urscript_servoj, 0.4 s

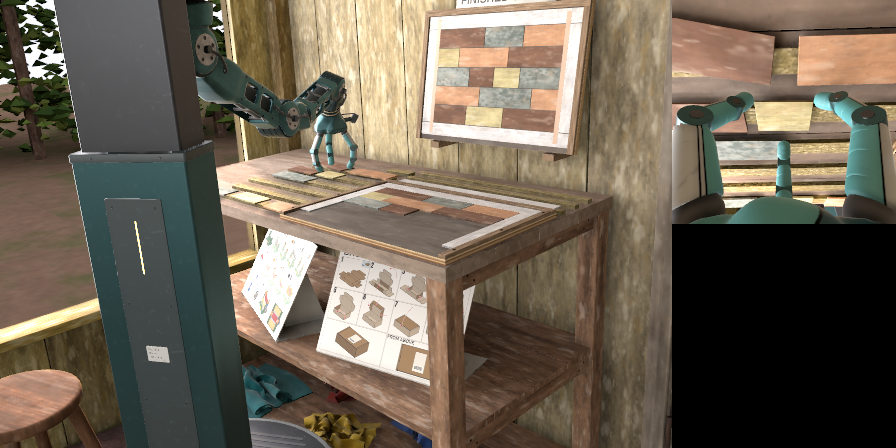R joints 13 52 56 25 -76 141, 679 -93 43, 0 0 -100, -89 -45 0, 81, tips 0 -49 153, 42 24 153, -42 24 152. Torso joints 575. Base. Camera -1157 -704 452, 91 31 -29, 30 -95 -8
servoj([0.2267, 0.9072, 0.9759, 0.4311, -1.3322, 2.4661])
rq_move(116)
set_thumb([0.000, -0.049, 0.153])
set_index([0.042, 0.024, 0.153])
set_middle([-0.042, 0.024, 0.152])
set_torso([0.575])
set_base([0.000, 0.000, 0.0000])

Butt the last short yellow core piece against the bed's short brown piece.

servoj([0.2277, 0.8927, 0.9149, 0.4405, -1.2646, 2.4327])
set_thumb([0.000, -0.048, 0.153])
set_middle([-0.043, 0.025, 0.152])
set_base([0.000, 0.000, 0.0002])
